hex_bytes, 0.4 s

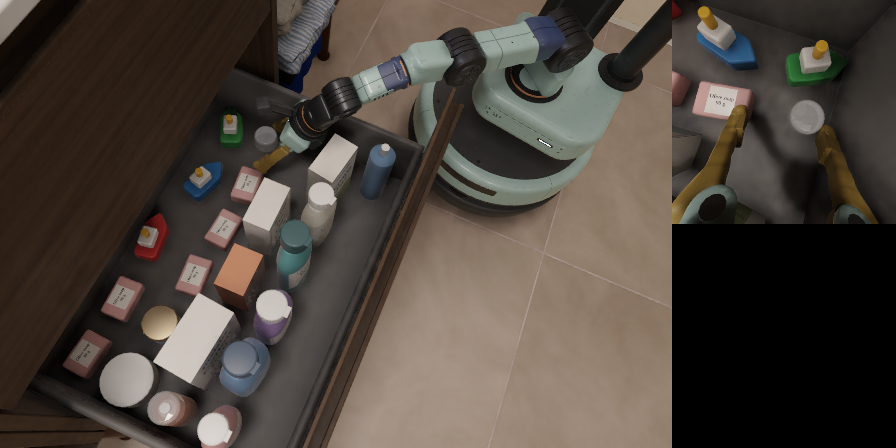R -47 873 507, -52 85 8, 31 10 94, 85. Camera 915, 8 93 37, 100 -9 0

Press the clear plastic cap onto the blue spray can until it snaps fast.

80E7BB81286A7ED7BE4F7
